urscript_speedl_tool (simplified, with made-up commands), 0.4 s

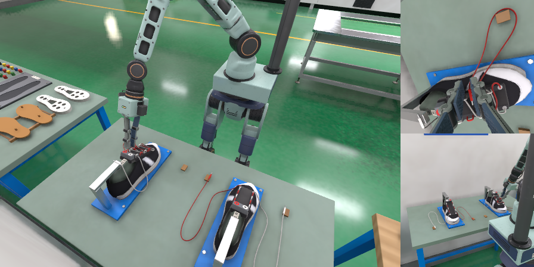R -267 577 523, -20 89 -40, 41 45 80, 15. Base. Camera 698, 1 71 71, 100 -2 0

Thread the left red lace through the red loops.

speedl(in_tool([-0.011, -0.002, 0.005, 0.00, 0.00, 0.00]), a=5)
rq_move(227)
set_base([0.000, 0.000, 0.000])
